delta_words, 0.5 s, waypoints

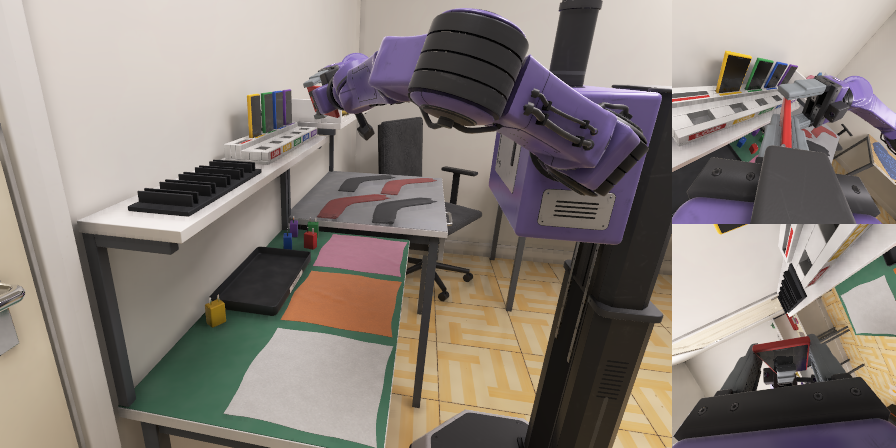R -44 67 982, -47 28 -84, 32 94 14, 64. L -29 64 942, -33 16 93, 86 -35 37, 13. Base. Camera 1254, 1 35 94, 100 -2 0

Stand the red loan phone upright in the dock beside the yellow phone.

R right 0 close 10 L right 2 up 2 near 4 tipaway 0 open 19 B500500500
